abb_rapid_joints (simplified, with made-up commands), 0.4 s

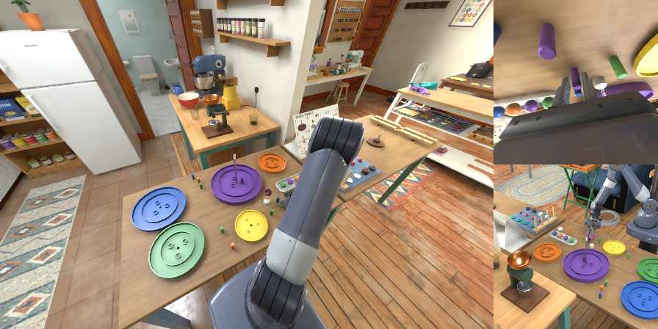R joints 60 47 108 66 30 -128, 352 -294 31, 49 8 -87, -14 99 1, 24. Torso joints 516. Base. Head -30 42. Camera 13 111 749, 65 -37 -67, -49 -87 0
MoveAbsJ [59.5,46.8,108.1,66.2,30.2,-127.6], v10, fine, tool0;
g_MoveTo 24.0;
Set_torso [516.2];
Set_base [0.0,0.0,0.0];
Set_head [-29.6,42.1];

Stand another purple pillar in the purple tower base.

MoveAbsJ [59.5,46.9,108.1,66.1,30.2,-127.5], v10, fine, tool0;
g_MoveTo 0.2;
